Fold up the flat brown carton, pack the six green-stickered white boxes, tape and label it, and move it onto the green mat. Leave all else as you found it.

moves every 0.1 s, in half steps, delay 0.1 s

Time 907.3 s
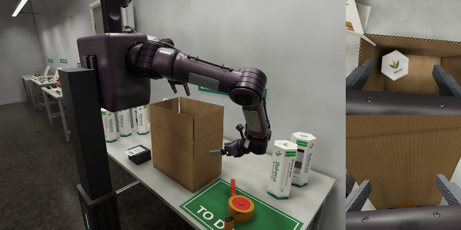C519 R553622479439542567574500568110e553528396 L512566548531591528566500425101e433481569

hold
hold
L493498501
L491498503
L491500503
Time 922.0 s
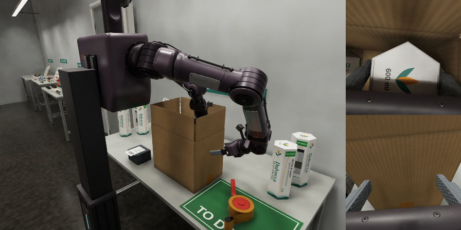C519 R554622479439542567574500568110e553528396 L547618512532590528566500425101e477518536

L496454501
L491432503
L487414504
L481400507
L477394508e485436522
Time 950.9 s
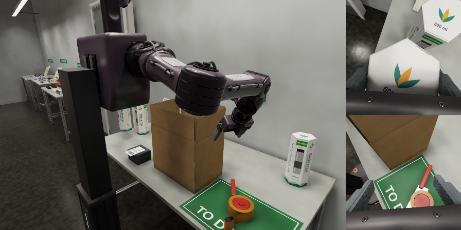C519 R553590443482581555596502528101e514521352 L396602657531592525580489441093e367511566

L558420410478510482500
L558418415478508482500
L558416415478508482500
L556416417479510484500
L556414417481510482500
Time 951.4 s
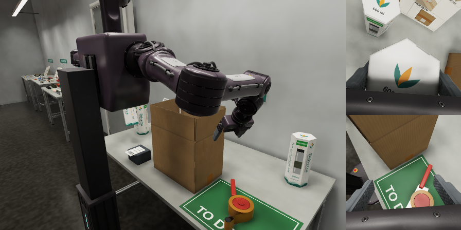C519 R554590443482581555596503528101e515521352 L412581634546589503572465440093e359510559

L555416421484508483500
L546426432486506485500
L537440446489506488500e493492493
L535446453490506490500e495482494
L541440447489508488500e493480496
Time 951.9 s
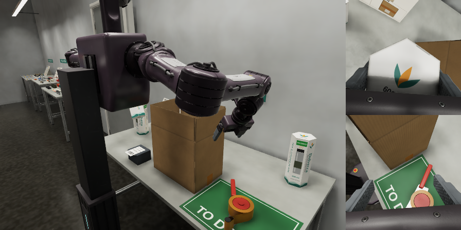C519 R553590443482581555596502528101e515521352 L424562617557582489562449440093e355509556

L551422435491508484500e490482487
L556412428492508483500e488482484
L559408425492510483500e490482490
L559410425493510481500e493478490
L560410430496510481500e489476486
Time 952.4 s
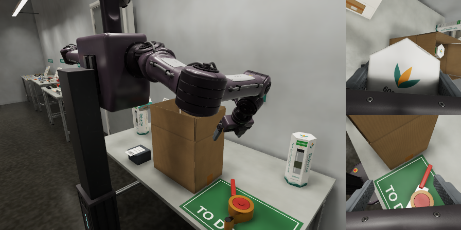C519 R553590443482581555596502528101e515521352 L439541599566572479549437440093e352504552

L560412432499510482500e493474484
L561414431502512482500e495486491
L563414430506512483500
L564416428510512482500
L566422427513512482500
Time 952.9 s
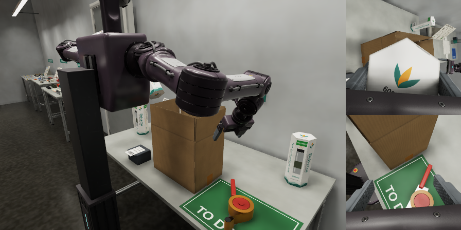C519 R554590443482581555596502528101e515521352 L457519581574562474533433434093e351501550

L567424426516512482500
L570430423522514482500
L570440423527516482500
L570450417534520484500
L571462412540522487500e596514572
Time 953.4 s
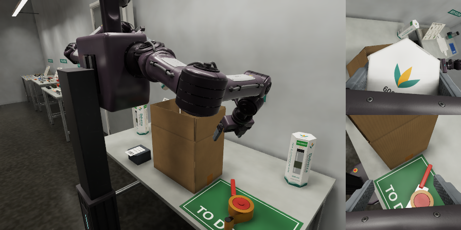C519 R554590443482581555596502528101e515521352 L476501560579557477514447417093e363506563

L569478407544524491500e610498570
L568494403548526493500e609474551
L562510400550528497500e595450534
L555522398551528501500e593426517
L548534400551528504500e592412501
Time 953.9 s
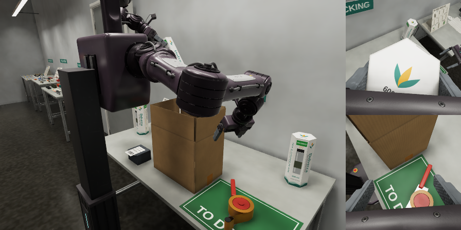C519 R554590443482581555596503528101e514521352 L496500535577563487491491401093e393495576

L544546404551530507500e588400483
L527538433537522507500e561422478
L508516473515510505500e524466488
hold
hold
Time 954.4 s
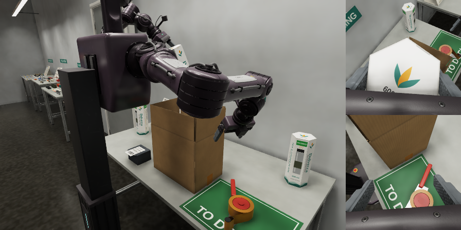C519 R554590442481581555596503528101e514521352 L505509517571571495472522407093e406479572

L493498504
hold
L503504497
L517530503498500507500
L534560515494498517500
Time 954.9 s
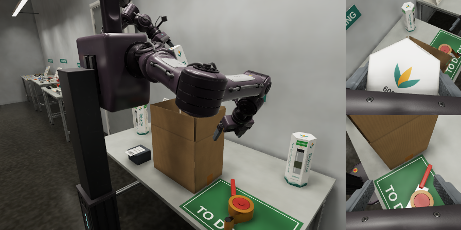C519 R554590443482581555596502528101e514521352 L505510518570571495472521406093e408480573

L557578529491498525500
L575584536491500531500
L580590538491500531500
L571590532492500527500e582516485
L547580521494500520500e564518486
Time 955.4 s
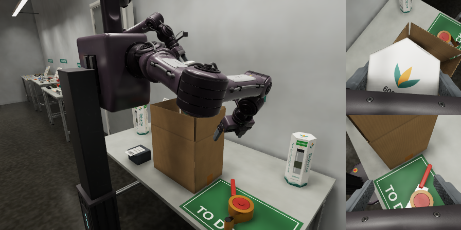C519 R554590443481581555596503528101e514521352 L525534527549586488469505405093e430485572

L522568512497500511500e540522493
L503564506e520528501
L496566501e513534505
L492580500e508536506
L493594498
